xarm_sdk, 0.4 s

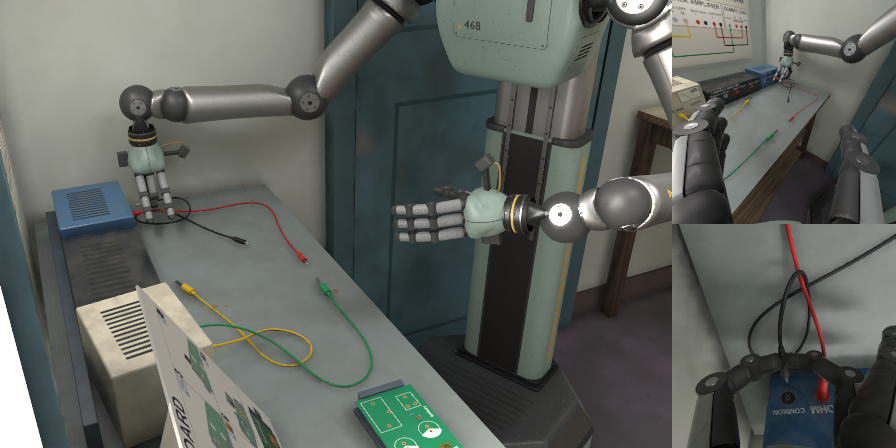R 549 -598 39, 1 2 -100, 42 91 2, 3, tips 0 -12 127, 23 103 129, 0 9 130, -23 103 128. L 463 65 208, 15 -97 -17, -99 -15 0, 126, tips 0 76 145, 23 -74 147, 0 -74 147, -23 -74 147. Base. Camera 1330 614 691, -68 -58 -45, -65 76 0
right.set_servo_cartesian([548.6, -598.2, 38.5, 178.8, 0.2, 155.4])
right.set_gripper_position(19)
right.move_thumb(0.0, -11.9, 127.3)
right.move_index(23.0, 102.6, 129.0)
right.move_middle(0.0, 8.7, 129.6)
right.move_ring(-23.0, 103.4, 128.4)
left.set_servo_cartesian([462.7, 65.4, 207.6, -178.7, -80.1, -82.6])
left.set_gripper_position(850)
left.move_thumb(0.0, 75.7, 144.9)
left.move_index(23.0, -74.1, 146.5)
left.move_middle(0.0, -74.1, 146.5)
left.move_ring(-23.0, -74.1, 146.5)
base.move(0.0, 0.0, 0.0)

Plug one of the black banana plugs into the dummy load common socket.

right.set_servo_cartesian([552.1, -598.8, 38.4, 178.8, 0.3, 155.5])
right.set_gripper_position(0)
right.move_thumb(0.0, 2.5, 117.3)
right.move_index(23.0, 102.7, 128.9)
right.move_middle(0.0, -16.5, 110.3)
right.move_ring(-23.0, 103.8, 127.9)
left.set_servo_cartesian([462.9, 65.3, 207.5, -179.2, -80.2, -82.1])
base.move(0.2, 0.1, 0.0)
